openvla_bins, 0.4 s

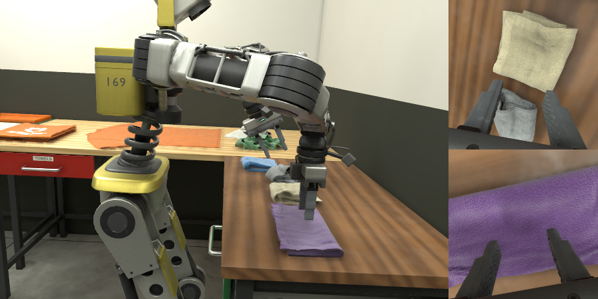R 196 144 871, -4 97 22, 1 22 -97, 53. L 156 2 1104, 43 88 21, -90 42 8, 46. Base. Camera 1184, 5 -97 -22

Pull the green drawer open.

126 151 135 128 135 129 122 128 128 128 128 128 128 106 128 128 128
